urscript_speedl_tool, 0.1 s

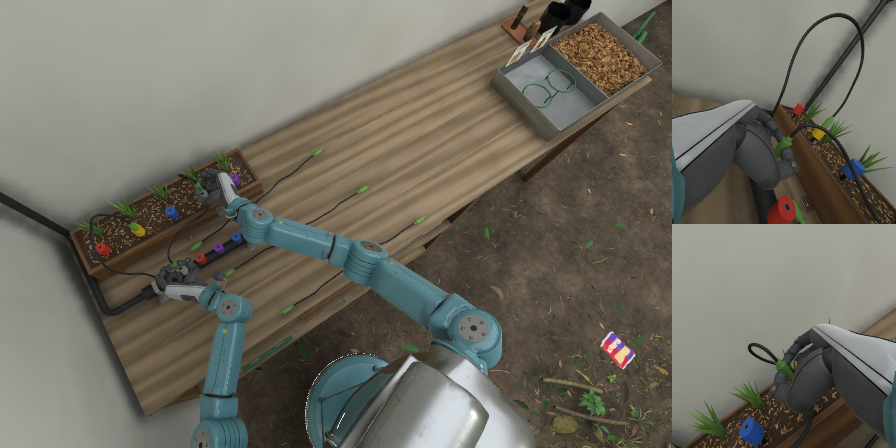R -316 891 444, -95 29 9, 10 0 100, 3, tips 19 34 106, 20 58 107, 7 45 61. L -361 952 254, -42 29 86, 90 0 44, 3, tips 18 -34 105, 18 -58 107, 6 -46 62. Base. Camera 1047, 6 93 36, 100 -7 0

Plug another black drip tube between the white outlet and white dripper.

speedl(in_tool([-0.004, -0.003, 0.002, 0.00, 0.00, 0.00]), a=5) # right
rq_move(255) # right
set_thumb([0.000, 0.000, 0.000]) # right
set_index([0.000, 0.000, 0.000]) # right
set_middle([0.000, 0.000, 0.000]) # right
speedl(in_tool([0.000, 0.000, 0.000, 0.00, 0.00, 0.00]), a=5) # left
rq_move(255) # left
set_thumb([0.000, 0.000, 0.000]) # left
set_index([0.000, 0.000, 0.000]) # left
set_middle([0.000, 0.000, 0.000]) # left
set_base([0.000, 0.000, 0.00])
